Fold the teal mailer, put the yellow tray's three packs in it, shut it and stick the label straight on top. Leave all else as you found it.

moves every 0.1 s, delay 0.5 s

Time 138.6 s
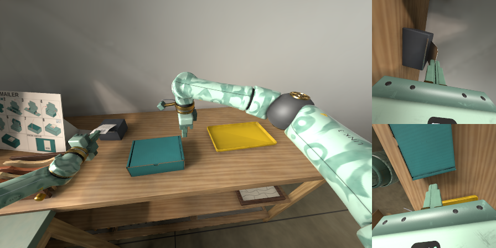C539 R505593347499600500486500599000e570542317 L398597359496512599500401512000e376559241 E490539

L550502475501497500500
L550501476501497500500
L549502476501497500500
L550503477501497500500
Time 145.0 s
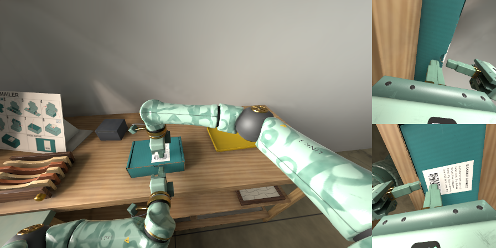C539 R481608332500600501484499599000e550550315 L480615321485528595496404528000e417599258 E490539

R538476511499500499508 L452479504500500500510
R538476511 L449484508500500500509
R539475511500500500508 L448485511499499500522
R538475511 L449486513498499500500
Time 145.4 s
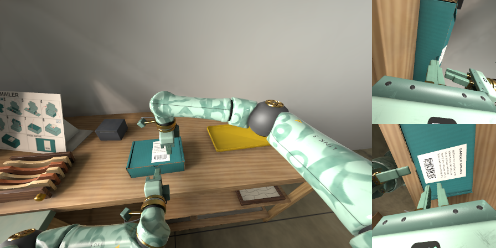C539 R493600336500600501484499599024e564544317 L474608317485528595496404528000e409597255 E490539

R536477511 L450486514497500500531
R523486507 L450485516496500499500
R508495502 L454486515497500499500
L470491509498500500500
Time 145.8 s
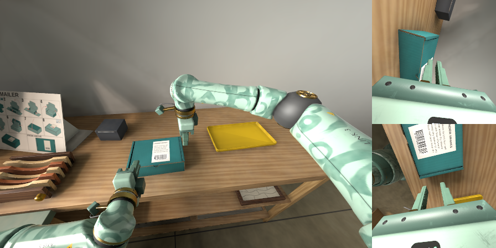C539 R509590341500600500484500599040e578538316 L454599318486528595496404528008e390581248 E490539

L489496502
R500500499 L500499500
hold
hold
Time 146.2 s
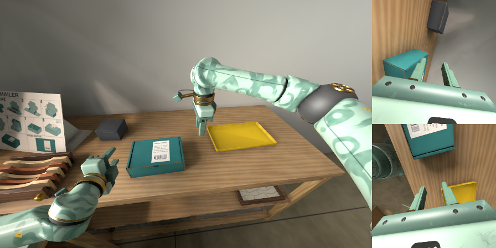C539 R521583345499600501484499599040e586535315 L433593325485533593495406532040e376563238 E490539

hold
hold
L501500500
hold
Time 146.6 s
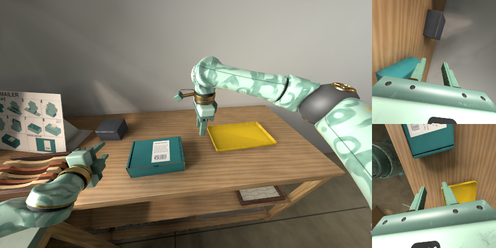C539 R521582345500600500484500599040e586535315 L428591326486534593495406534040e375561236 E490539

hold
L500500499
hold
hold
hold
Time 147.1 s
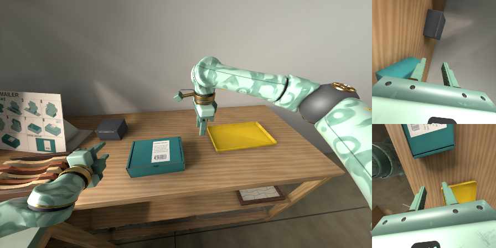C539 R521582345500600500484499599040e586535315 L428591326485534593495406534040e375562236 E490539

hold
hold
hold
hold
